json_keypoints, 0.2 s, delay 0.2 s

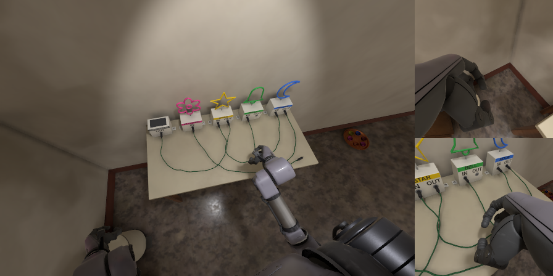R 332 -323 139, 31 33 -89, 39 -90 -20, 9, tips 16 30 108, 22 64 109, 5 43 74, -11 40 66, -27 38 59. L 331 324 139, 30 -33 -89, -39 -90 20, 9, tips 16 -29 108, 22 -63 110, 5 -43 74, -11 -40 66, -27 -38 60. Base. Head -27 64. Camera 215 -28 832, 39 -20 -90, -45 -89 0
{"right": {"points": [294.7, -362.9, 245.5, 326.3, -309.6, 141.7, 337.8, -335.7, 135.9], "thumb": [15.6, 29.5, 108.1], "index": [22.4, 63.8, 109.4], "middle": [5.0, 43.4, 74.1], "ring": [-11.3, 39.8, 66.1], "little": [-27.1, 37.7, 59.2]}, "left": {"points": [295.1, 363.3, 246.0, 325.7, 310.7, 141.6, 337.3, 337.1, 135.8], "thumb": [15.9, -29.0, 108.0], "index": [22.4, -63.5, 109.6], "middle": [5.0, -43.5, 74.2], "ring": [-11.3, -40.1, 66.0], "little": [-27.1, -37.8, 59.6]}, "base": [0.0, 0.0, 0.000], "head": [-0.471, 1.118]}

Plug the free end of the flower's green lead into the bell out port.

{"right": {"points": [294.6, -363.4, 245.7, 326.2, -310.4, 141.7, 337.7, -336.6, 135.9], "thumb": [15.5, 29.6, 108.2], "index": [21.9, 64.5, 109.8], "middle": [5.0, 43.4, 74.2], "ring": [-11.5, 39.8, 66.2], "little": [-27.3, 37.6, 59.3]}, "left": {"points": [294.7, 362.7, 245.8, 325.4, 309.8, 141.5, 337.1, 336.4, 135.6], "thumb": [15.8, -29.0, 108.0], "index": [22.2, -63.8, 110.1], "middle": [5.0, -43.4, 74.5], "ring": [-11.5, -40.4, 65.9], "little": [-27.4, -38.0, 59.0]}, "base": [-42.3, -101.1, -0.123], "head": [-0.468, 1.118]}
